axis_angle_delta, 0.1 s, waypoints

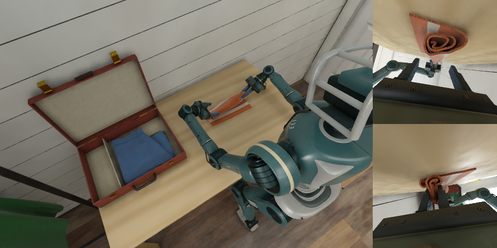R 551 -129 34, 1 86 -50, -100 1 0, 15. L 531 108 78, -1 -86 -50, 100 -1 0, 75. Base. Camera -37 514 1006, 51 -20 -84, -49 -87 -9

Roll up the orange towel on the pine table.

right position: -0.1 0.0 -0.2; rotation: -0.59 0.55 0.58 0.3; gripper: 1.0
left position: 0.0 -0.4 -1.0; rotation: 0.57 -0.82 0.02 0.3
base: 0.1 0.0 0.0
